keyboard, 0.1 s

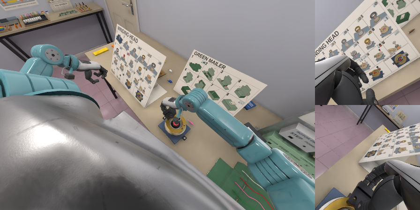R 58 509 264, 2 100 -9, -63 8 77, 35, tips 15 22 124, 23 72 125, 6 72 125. L -311 419 419, 0 100 0, -63 0 -77, 7, tips 18 -31 106, 18 -63 108, 6 -44 74. Base. Head 39 58. Camera 641, 0 85 53, 100 0 0

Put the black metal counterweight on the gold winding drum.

R> x15
